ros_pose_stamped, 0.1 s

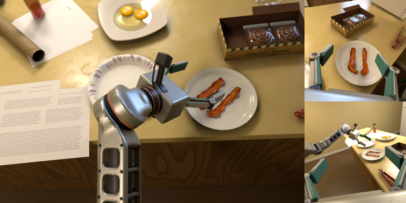R 404 22 272, 27 96 -10, 96 -28 0, 144. L 616 431 115, 56 -66 -50, -76 -65 0, 112. Camera 218 521 716, 49 4 -87, -1 -100 -6
right_pose: {position: {x: 0.4041, y: 0.0223, z: 0.2724}, orientation: {x: -0.594, y: -0.446, z: -0.534, w: 0.404}}
right_gripper: {position: 0.1439}
left_pose: {position: {x: 0.6159, y: 0.4312, z: 0.1147}, orientation: {x: 0.786, y: -0.363, z: 0.454, w: 0.209}}
left_gripper: {position: 0.1125}

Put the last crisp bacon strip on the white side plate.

right_pose: {position: {x: 0.4041, y: 0.0224, z: 0.2723}, orientation: {x: -0.594, y: -0.446, z: -0.533, w: 0.403}}
left_pose: {position: {x: 0.5950, y: 0.4541, z: 0.1367}, orientation: {x: 0.785, y: -0.366, z: 0.453, w: 0.211}}
left_gripper: {position: 0.1440}
